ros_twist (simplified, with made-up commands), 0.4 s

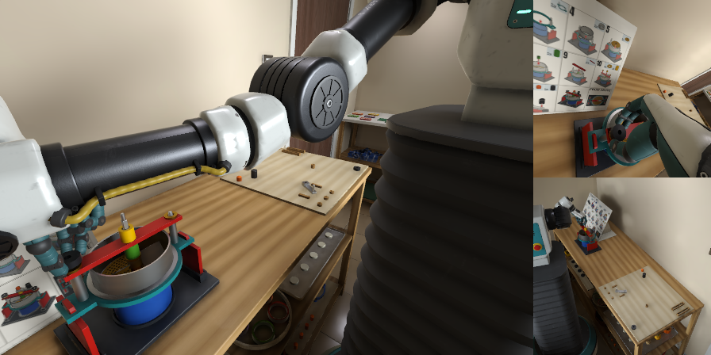R 564 -338 180, 0 0 -100, -41 -91 0, 25, tips 16 26 125, 24 66 125, 7 66 126, -10 42 56, -22 42 51. Base. Camera 535 42 425, -59 -69 -41, -76 65 2

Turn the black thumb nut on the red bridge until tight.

twist: {linear: {x: 0.001, y: 0.001, z: -0.001}, angular: {x: 0.00, y: 0.00, z: 0.99}}
gripper: {position: 0.036}
thumb: {thumb_x: -0.001, thumb_y: -0.014, thumb_z: 0.001}
index: {index_x: 0.000, index_y: 0.011, index_z: 0.000}
middle: {middle_x: 0.000, middle_y: 0.013, middle_z: 0.000}
ring: {ring_x: 0.001, ring_y: -0.004, ring_z: 0.012}
little: {little_x: -0.001, little_y: -0.006, little_z: 0.013}
cmd_vel: {linear: {x: 0.000, y: 0.000}, angular: {z: 0.000}}
